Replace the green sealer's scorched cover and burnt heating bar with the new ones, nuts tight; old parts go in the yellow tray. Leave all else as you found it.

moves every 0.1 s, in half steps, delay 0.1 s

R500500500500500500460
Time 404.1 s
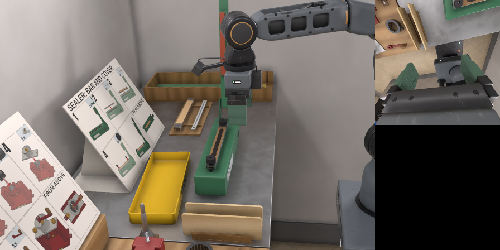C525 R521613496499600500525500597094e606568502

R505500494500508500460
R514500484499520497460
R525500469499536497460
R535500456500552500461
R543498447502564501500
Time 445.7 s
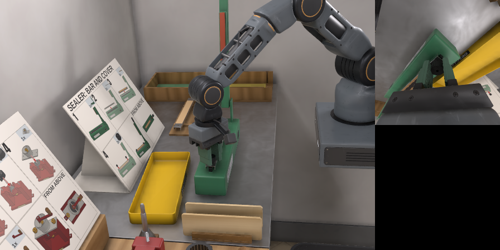C525 R503657522500600500425500434024e568563553

R500500500
hold
R500494500
R500488500
R500484500
R501484498
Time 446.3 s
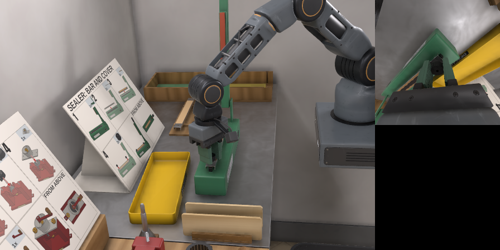C525 R503656522500600500426500432024e568562553

R510484487500504500500
R521486477500514500500
R529492469500542500500
R530496467500570500500
R531498466500588500500
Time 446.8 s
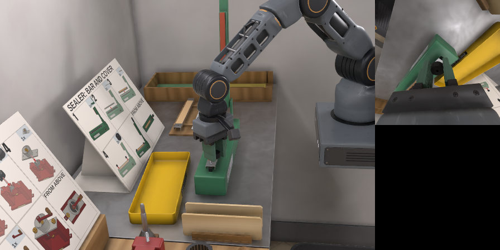C525 R507652518500600500417500444024e571560552

R534498463500594500500
R535504461501598498500
R534508463501598498500
R531518466500600500500
R527526468500600500500
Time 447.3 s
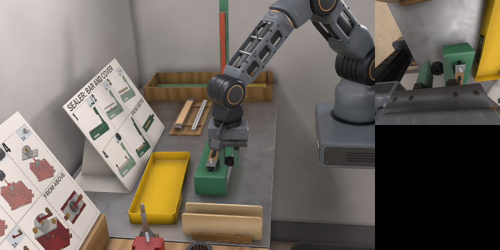C525 R516653507500600500406500535024e575559547

R521538477500598500500
R515544485500598500500
R511548490500598500500
R505550494502594501500
R501552498502576501500
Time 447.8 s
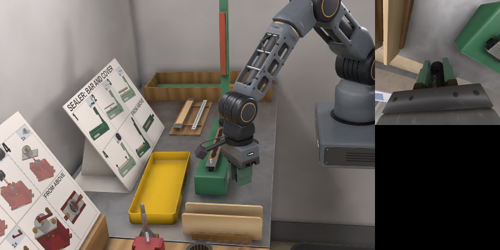C525 R521664501500600500470500595024e573564542

R500554500500556500500
R502552501500530500500
R500546500
R500532500
R499516502499500502516
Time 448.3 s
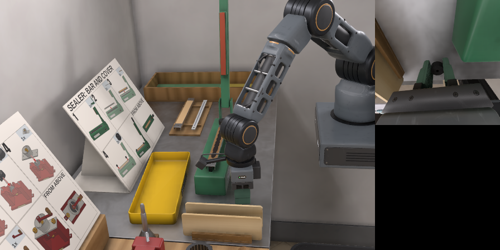C525 R521678501500600501505499600024e569570539

R501506503
hold
R500502500
hold
hold
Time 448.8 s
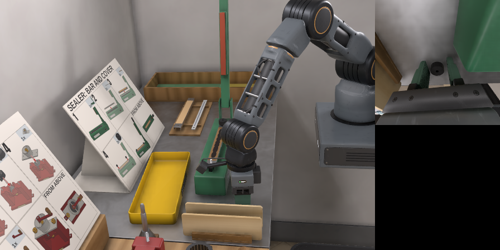C525 R521679501500600500505500600040e569570539

hold
hold
R500480500
R500458500500504500505
R500434500500520500500
R501418503500540500500
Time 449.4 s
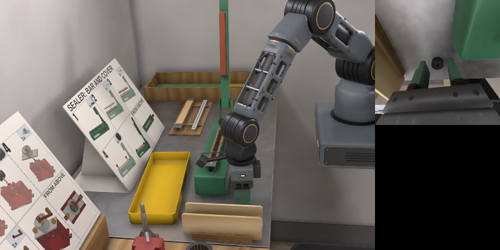C525 R521671501499600500511500599040e572566541

R498410514500564500500
R498414530501580498500
R496432553501584498500
R494452572500586500500
R493474589500588500500
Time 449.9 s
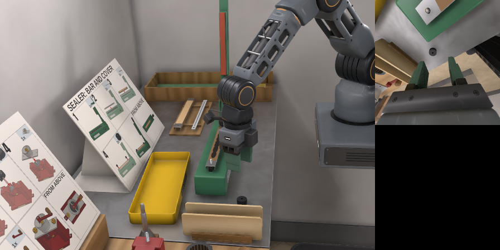C525 R520652510500600500566500575045e578556548

R492486597500592500500
R492492602503594499500
R492494602503594499500
R492498602502594501500
R492500602502594501500
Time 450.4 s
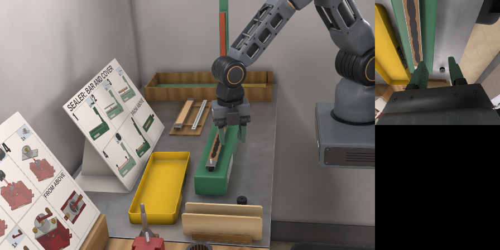C525 R518649536500600500600500498045e581550561

R492502602500594500500
R492504602500594500500
R493504600503592499500
R492506595503586499500
R493508584502576501500
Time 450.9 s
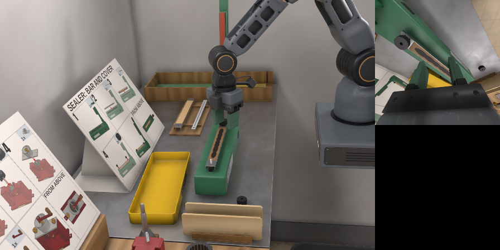C525 R517650563500600500563500422045e582547571

R493508569502564501500
R495504550502546501500
R495502535500532500500
R498502519500516500500
hold
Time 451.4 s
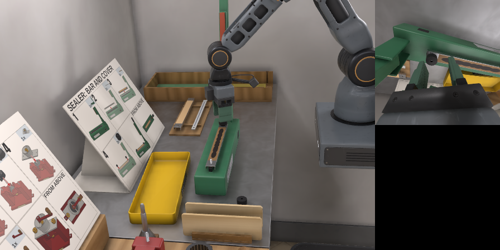C525 R515651578500600499521499402045e581548578

hold
hold
hold
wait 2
R502512510500502500492
R503526517
